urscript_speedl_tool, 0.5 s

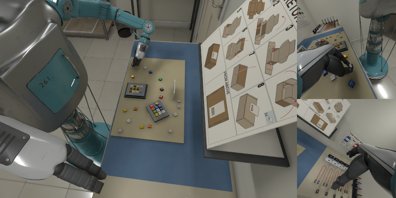R -141 289 69, 0 100 0, 95 0 -32, 96, tips 15 -12 123, 21 106 124, 4 106 125. L -113 769 784, -43 90 0, -2 -1 100, 1, tips 16 -35 124, 16 -58 126, 6 -44 68. Base. Camera 818, -3 83 56, 100 3 0

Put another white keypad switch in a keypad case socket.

speedl(in_tool([0.000, 0.000, 0.000, 0.00, 0.00, 0.00]), a=5) # right
rq_move(0) # right
set_thumb([0.000, 0.000, 0.000]) # right
set_index([0.000, 0.000, 0.000]) # right
set_middle([0.000, 0.000, 0.000]) # right
speedl(in_tool([0.002, -0.018, -0.013, 0.01, -1.02, 0.01]), a=5) # left
rq_move(255) # left
set_thumb([0.002, 0.000, 0.000]) # left
set_index([0.000, 0.001, -0.001]) # left
set_middle([0.000, 0.000, -0.005]) # left
set_base([0.000, 0.000, 0.000])
